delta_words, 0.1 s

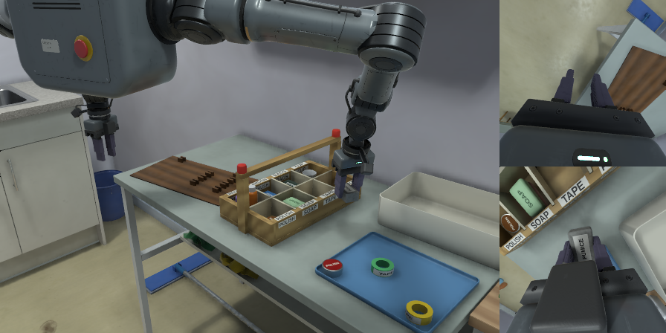R 246 541 1062, -6 98 20, 95 0 30, 39. L -474 520 1314, 0 100 0, 51 1 86, 34. Base. Camera 666, -1 40 92, 100 3 0

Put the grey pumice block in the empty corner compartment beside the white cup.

R right 2 up 1 away 58 ccw 10 close 6 L right 0 B500500500
